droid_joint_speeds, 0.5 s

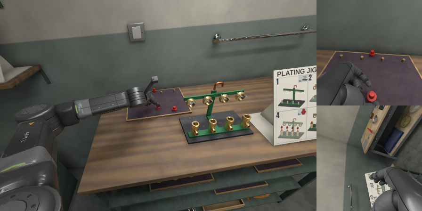R joints 29 135 26 131 -100 56 13, 409 -258 1339, 91 40 10, 40 -81 -43, 96, tips 15 -12 123, 21 106 124, 4 106 125, -13 107 122, -28 104 102. L joints 75 69 -75 105 35 -62 122, 595 391 885, 54 -31 -78, -50 -87 0, 19, tips 15 -23 124, 15 -71 125, 6 -43 74, -10 -40 66, -21 -39 60. Torso joints 217. Base. Head 33 32. Camera 125 49 1316, 64 46 -61, 54 -84 -6

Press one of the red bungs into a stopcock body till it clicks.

[0.01, 0.00, 0.00, -0.01, 0.01, 0.00, -0.01, 0.00, 0.000, 0.000, 0.000, 0.000, 0.000, 0.000, 0.000, 0.000, 0.000, 0.000, 0.000, 0.000, 0.000, 0.000, 0.000, 0.03, -0.03, -0.11, -0.10, -0.04, 0.10, 0.04, 0.81, 0.000, -0.004, 0.001, 0.000, 0.002, 0.000, 0.000, 0.000, 0.000, 0.000, 0.000, 0.000, 0.000, 0.000, 0.000, -0.002, 0.000, 0.000, 0.000, 0.00, 0.00]
